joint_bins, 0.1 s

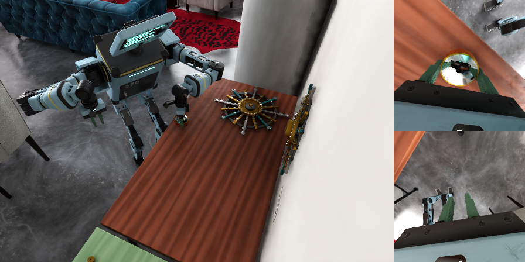R joints 140 78 -82 131 -70 106 -124, 356 -344 198, 1 0 -100, 0 -100 0, 26. L joints 113 28 -83 111 83 -95 -43, 456 84 49, 2 -1 -100, -82 57 -2, 79. Torso joints 343. Base. Camera 1370 -453 1120, -55 39 -74, 58 82 0

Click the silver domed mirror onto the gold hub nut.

128 127 128 128 128 128 129 60 131 137 132 129 133 125 121 160 128 128 128 128
